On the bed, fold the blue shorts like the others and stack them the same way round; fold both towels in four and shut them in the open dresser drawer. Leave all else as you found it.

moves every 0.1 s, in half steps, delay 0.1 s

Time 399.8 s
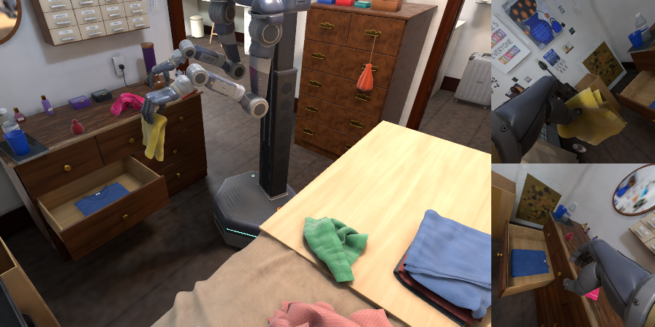C536 R395645616475597496405475484039t515520624i522574626m504574625r487575622l472577609e491640662 L412633507462591483583542538006t518466625i522444626m504446625r487452622l473450609e515641552

B535491460
B529492466
B523493472
B518495479
B512498487
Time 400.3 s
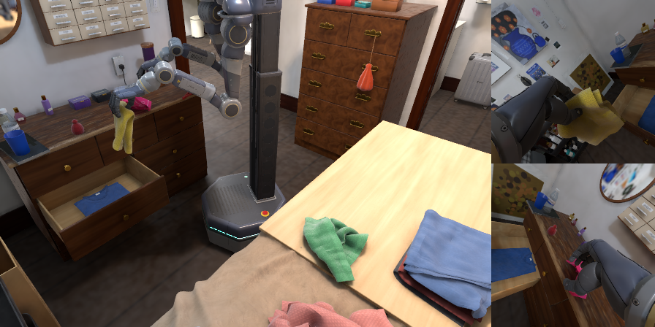C536 R379645630475597499403475497039t515520624i522574626m504574625r487575622l472577609e480640663 L382633520460591488587542526005t519466625i521444626m504446625r487452622l473450609e488641551

B505499494
B502502496
B503508490
Li499514495 B506516481
B508523472
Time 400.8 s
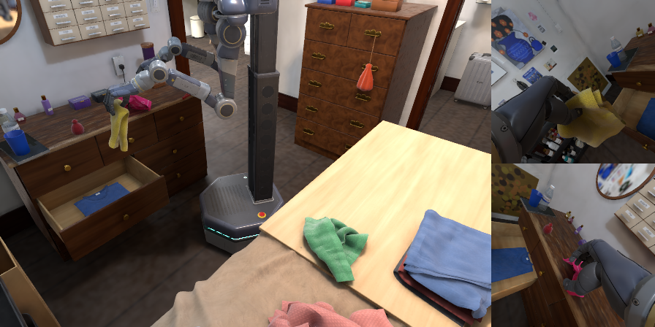C536 R379645633474597500403474502039t515520624i522574626m504574625r487575622l472577609e479640660 L376632523459591490588542522005t519466625i522444626m504446625r487452622l473450609e481641548

Lm501506497 B511530464
Ll500501500 B514537456
B517543449
B520547442
B522551436
